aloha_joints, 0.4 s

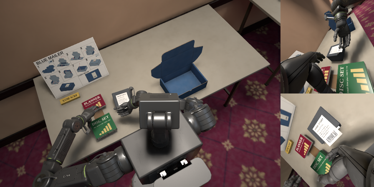R joints 28 22 -53 110 41 -63 156, 452 77 914, 24 95 -18, 15 -22 -96, 48, tips 13 9 105, 18 70 106, 3 70 105, -11 70 102, -23 72 92. L joints 35 70 -54 115 83 -36 -21, 460 217 926, 10 -14 -98, -59 79 -18, 81, tips 12 21 98, 18 -100 98, 3 -100 99, -11 -101 96, -23 -95 80. Torso joints 771. Base. Camera -175 121 2112, 48 -16 -87, -45 -89 -9
[0.608, 1.220, -0.939, 2.001, 1.454, -0.637, -0.373, 1.00, 0.012, 0.021, 0.098, 0.018, -0.100, 0.098, 0.003, -0.100, 0.099, -0.011, -0.101, 0.096, -0.023, -0.095, 0.080, 0.480, 0.390, -0.931, 1.912, 0.724, -1.095, 2.727, 0.60, 0.013, 0.009, 0.105, 0.018, 0.070, 0.106, 0.003, 0.070, 0.105, -0.011, 0.070, 0.102, -0.023, 0.072, 0.092, 0.771, 0.000, 0.000, 0.000]

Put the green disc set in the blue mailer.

[0.607, 1.219, -0.939, 1.999, 1.453, -0.636, -0.374, 1.00, 0.013, 0.022, 0.097, 0.018, -0.101, 0.098, 0.004, -0.100, 0.099, -0.011, -0.101, 0.096, -0.024, -0.098, 0.078, 0.453, 0.350, -0.904, 1.890, 0.878, -1.205, 2.726, 0.60, 0.013, 0.009, 0.105, 0.017, 0.070, 0.106, 0.003, 0.070, 0.105, -0.011, 0.070, 0.102, -0.023, 0.072, 0.092, 0.771, 0.000, 0.000, 0.000]
